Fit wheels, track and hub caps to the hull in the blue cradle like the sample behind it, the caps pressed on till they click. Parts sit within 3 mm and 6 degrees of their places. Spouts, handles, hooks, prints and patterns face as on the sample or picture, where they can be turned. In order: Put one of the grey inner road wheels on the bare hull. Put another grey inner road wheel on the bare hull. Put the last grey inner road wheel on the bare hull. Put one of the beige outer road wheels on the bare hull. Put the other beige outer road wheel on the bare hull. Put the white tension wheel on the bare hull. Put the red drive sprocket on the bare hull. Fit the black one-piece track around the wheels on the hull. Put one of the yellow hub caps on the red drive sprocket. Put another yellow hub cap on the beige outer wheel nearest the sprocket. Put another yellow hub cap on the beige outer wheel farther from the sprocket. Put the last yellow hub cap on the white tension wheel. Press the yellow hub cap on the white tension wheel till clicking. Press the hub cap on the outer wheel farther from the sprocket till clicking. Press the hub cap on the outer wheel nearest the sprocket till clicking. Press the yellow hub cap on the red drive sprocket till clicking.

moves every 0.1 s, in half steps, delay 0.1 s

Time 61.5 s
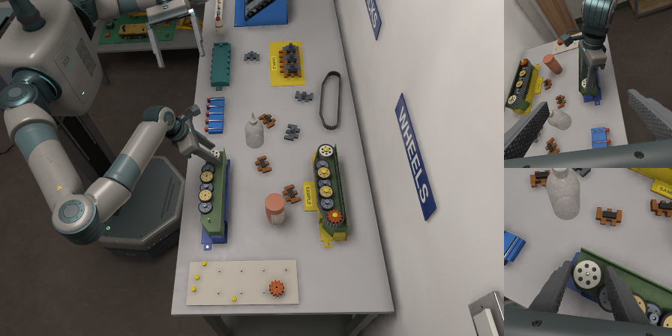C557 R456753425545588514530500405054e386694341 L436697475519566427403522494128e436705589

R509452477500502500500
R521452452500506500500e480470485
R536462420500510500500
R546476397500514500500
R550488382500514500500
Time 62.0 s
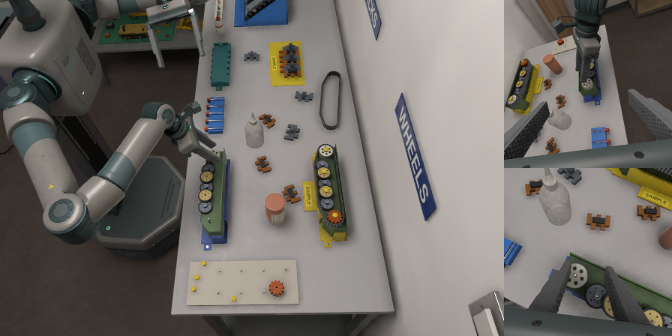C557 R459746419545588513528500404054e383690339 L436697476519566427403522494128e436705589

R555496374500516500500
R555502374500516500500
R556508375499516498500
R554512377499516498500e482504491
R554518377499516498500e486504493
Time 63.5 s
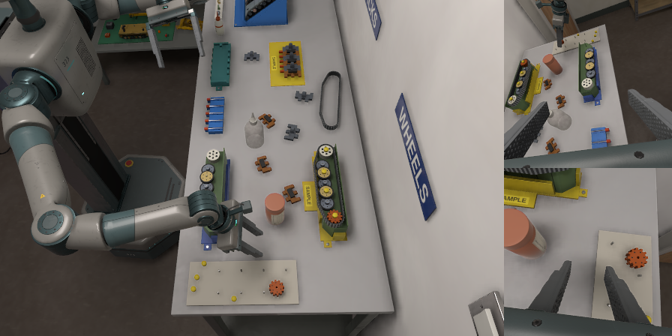C557 R494757340546589498495501400054e379695336 L436697475519566427403522494128e437705589

R550528389499514498500
R544530400499514498500
R532532430
R518530459496506498500
R506522484
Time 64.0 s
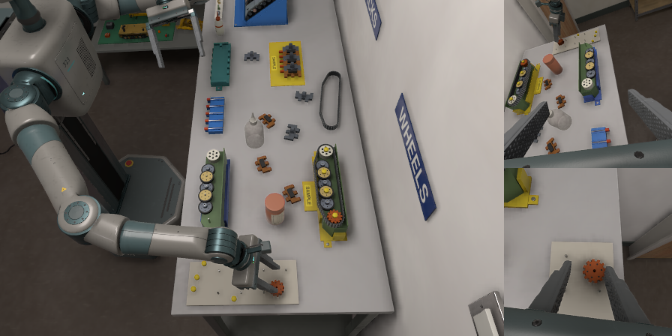C557 R504764319546589494486501401054e390699344 L436697475519566427403522494128e437705589

hold
R498500501
hold
hold
hold
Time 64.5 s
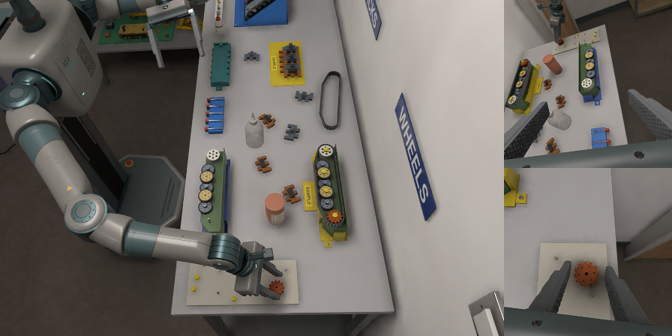C557 R504766318546588493485500401054e390700344 L436697475519566427403522494128e437705589

hold
hold
R498494504
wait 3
R499510503
R499524503
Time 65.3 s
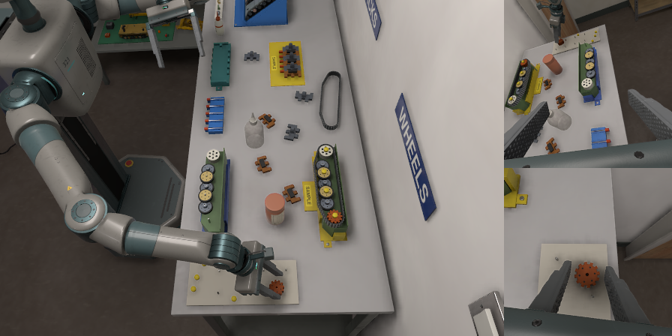C557 R505766318546588493485500401054e390700344 L436697475519566427403522494128e437705589

R499526503
R497520502
hold
hold
hold
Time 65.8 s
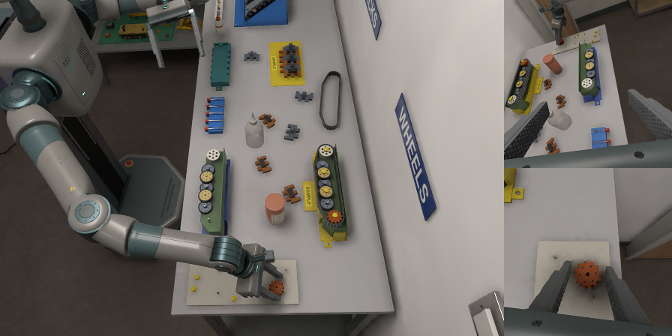C557 R505771318546588493485500401054e391702345 L436697475519566427403522494128e437705589

R498496504500500500460
R499496503500500500460
R499496503500500500460
R498496504500500500490
R498496504500500500490
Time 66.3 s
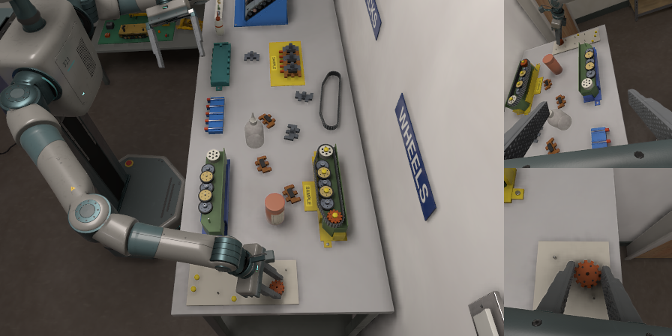C557 R505771318546588493485500401043e391702345 L436697475519566427403522494128e437705589

R497496502500500500490
hold
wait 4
R498490504
R498482504
R498468504
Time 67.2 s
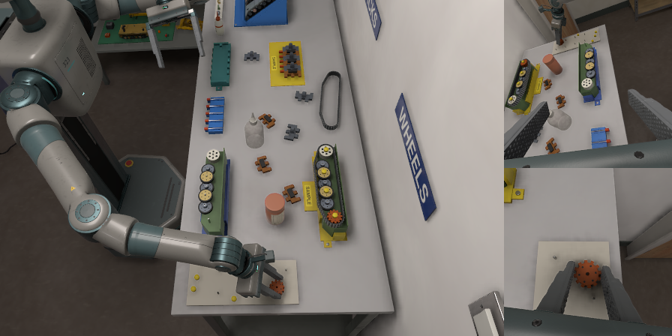C557 R505770318546588493485500401043e391702345 L436697475519566427403522494128e437705589

R494456506
R481442518500502500500
R464434532
R442432554500504500500
R423438571503504501500
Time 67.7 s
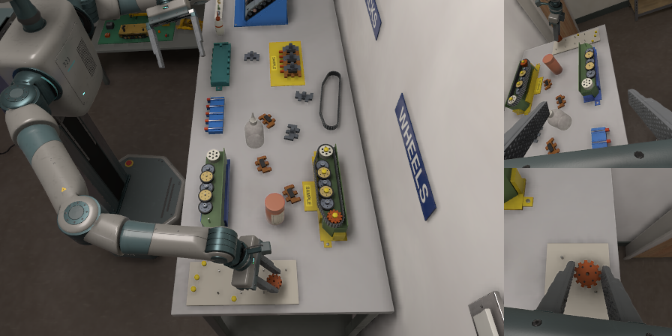C557 R502761321546588492484500401043e387698342 L436697475519566427403522494128e437705589

R413444583503506501500
R408446589503506501500
R406448590501506502500
R406448590e439474471
R406452590501504502500
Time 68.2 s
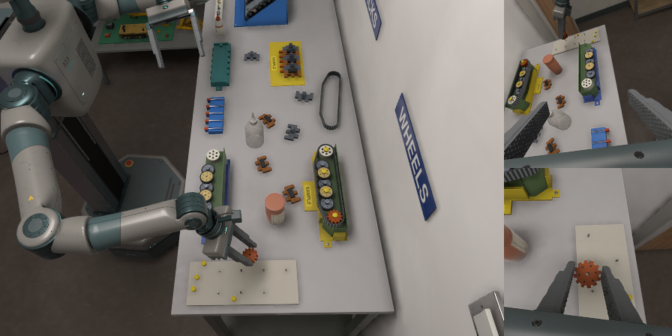C557 R485750337546588490480500402043e370692332 L436697475519566427403522494128e437705589

R406456593501504502500
R404468594501506502500
R404478594501506502500
R408492589501506502500
R417504580501506502500
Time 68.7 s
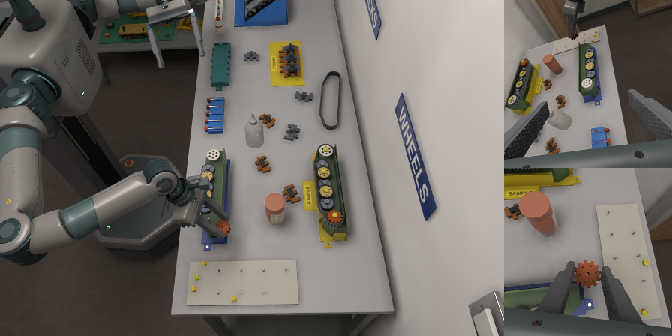C557 R466743356546588489476500403043e359689327 L436697475519566427403522494128e436705589

R437514560
R459520540
R479520519
R491518508
R496516505
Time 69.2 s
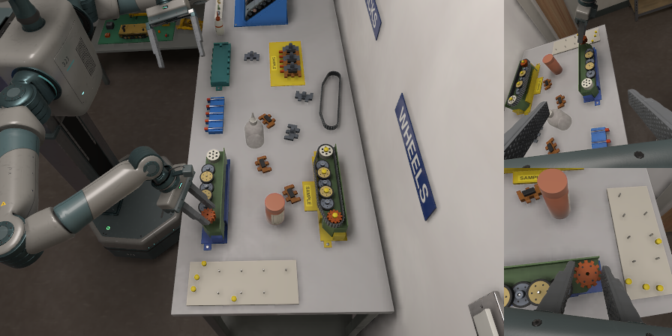C557 R456746365545588488474500403043e354690326 L436697475519566427403522494128e436705589

R498514504
hold
hold
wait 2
R499506503
R499516503
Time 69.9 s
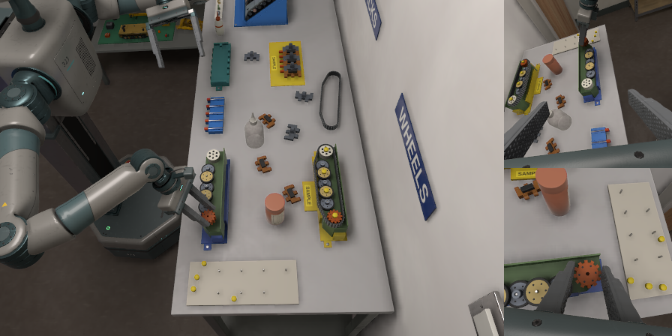C557 R456748365545589488474500403043e354691326 L436697475519566427403522494128e436705589

R498526504
R497528502
R497522502
R498514501
hold
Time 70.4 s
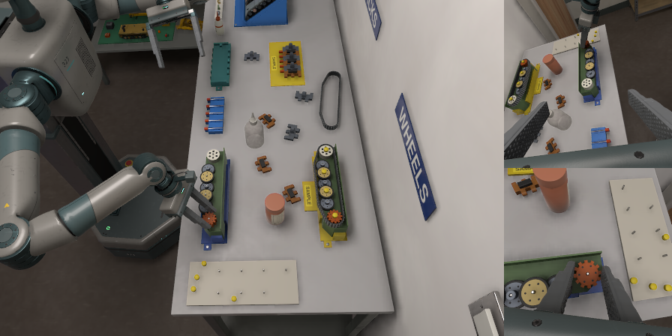C557 R456753365545588488474500403043e354693326 L436697475519566427403522494128e436705589

R497504502500500500511
hold
hold
hold
hold
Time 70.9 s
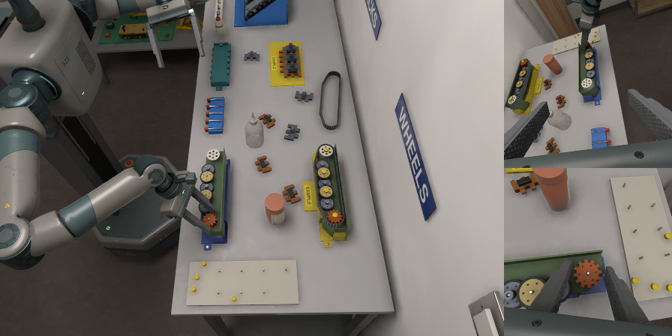C557 R456755365545589488474500403054e354693326 L436697475519566427403522494128e436705589

hold
R499496503
E502502
E519514
E549537
E580561
E600576
E600576
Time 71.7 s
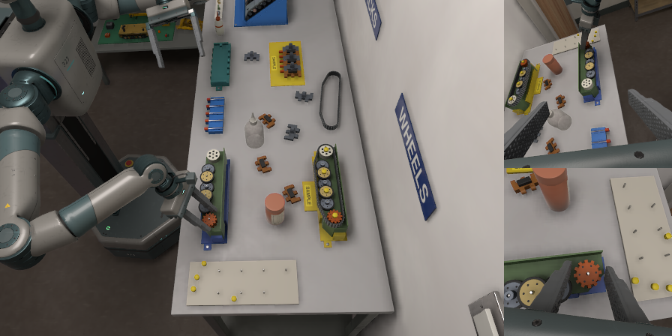C557 R456754365545589488474500403054e354693326 L436697475519566427403522494128e436705589

E578559
hold
hold
hold
hold
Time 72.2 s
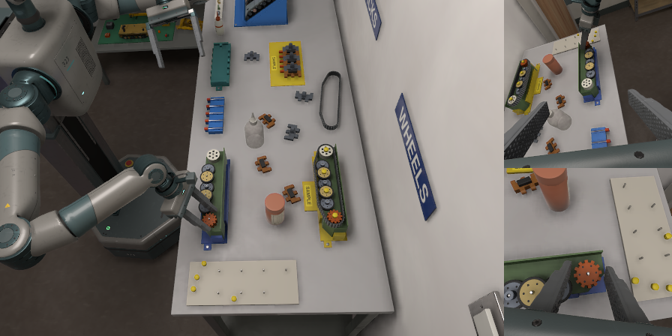C557 R456754365545589488474500403054e354693326 L436697475519566427403522494128e436705589

hold
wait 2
R498484502e504488500
R498468502
R498440502
R498420502
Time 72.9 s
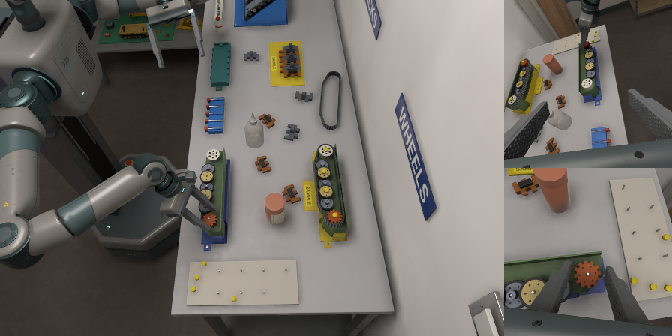C557 R456751365545589488474500403054e354691326 L436697475519566427403522494128e436705589

R498418502
R498434502
R498460502
hold
hold
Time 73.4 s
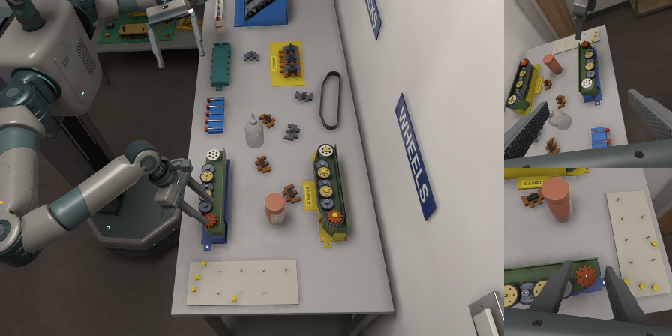C557 R456739365545589488474500403054e355688326 L436697475519566427403522494128e436705589

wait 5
R496500502
hold
hold
hold
B500500499
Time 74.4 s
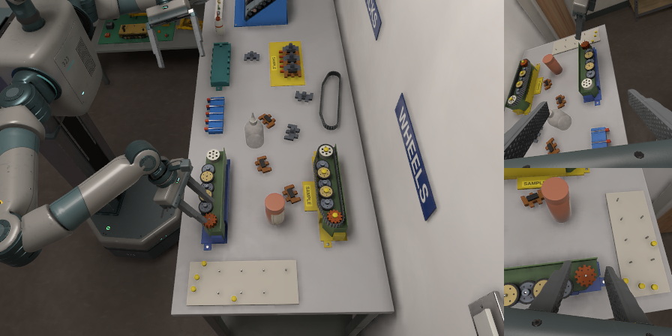C557 R456739365545589488474500403054e355688326 L436697475519566427403522494128e436705589

B503500491
B509501476
R500498500 B515502460
B520502447
B524501437
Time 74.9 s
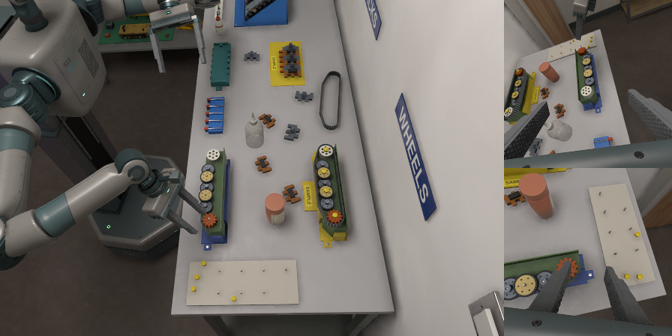C557 R449739354544589484466500406054e347688324 L438697465513566426402522502128e446705581

B525501432
B525501433
B523502438
B519502446
B514501459
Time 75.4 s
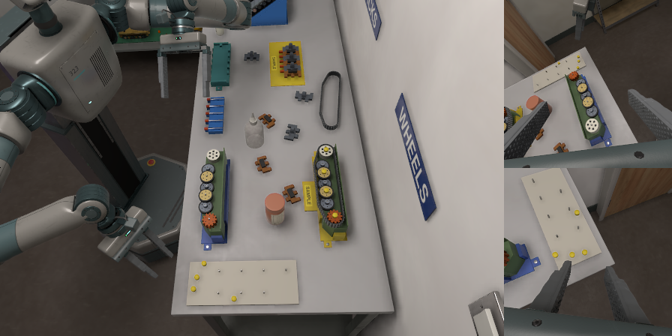C557 R423739322538589474443501418054e314688320 L441697432493566425406522528128e480705539

B508500476
hold
hold
hold
hold
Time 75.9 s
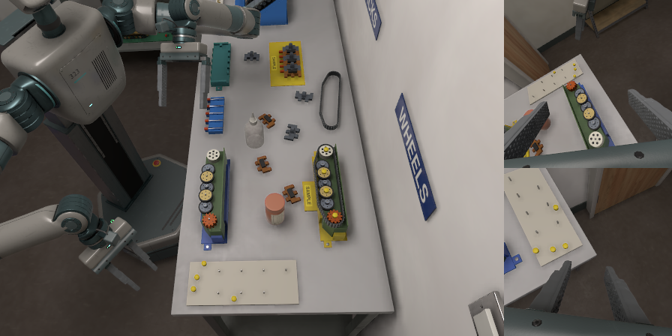C557 R417739318537588472440501420054e309688320 L440697428490566425408522531128e484705532

hold
hold
hold
hold
R513496505500504500471 L510498513500500500460
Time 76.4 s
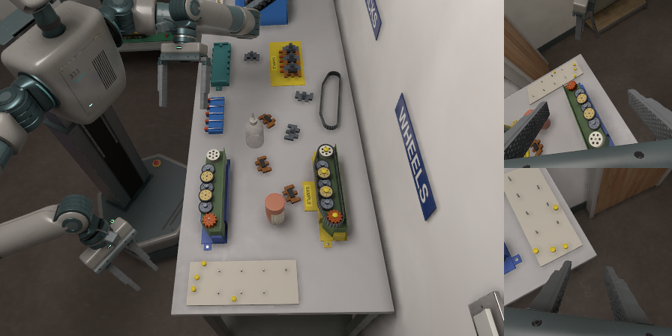C557 R418739318537589472440500420054e309688320 L441697427490566425408522531128e484705532

R530500504500508500500 L527498520503498501460
R559520503501516502500 L557498537505498502460
R580544507501520502500 L583498556507496501460
R592572508501524502500 L605498570510494502460
R592592508501524502500 L617500580512494501471
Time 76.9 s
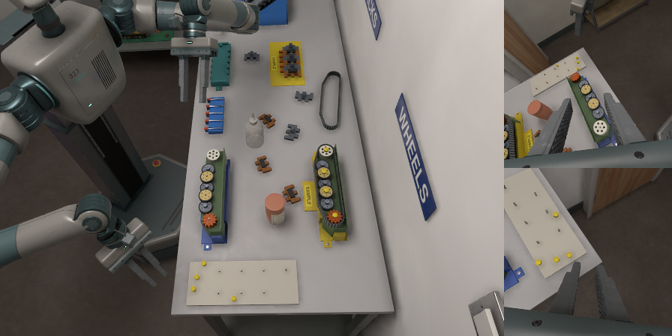C557 R427743318534589470433501426025e319688319 L450697433491568427407520531042e484705539

R582602506501524502500 L619506581512494501500
R570604503500522500500e594540513 L619516581513494500500
R548586504500516500500 L617528580514494502500
R528564503 L617542580514494502500
R510536502 L611556578512492503500
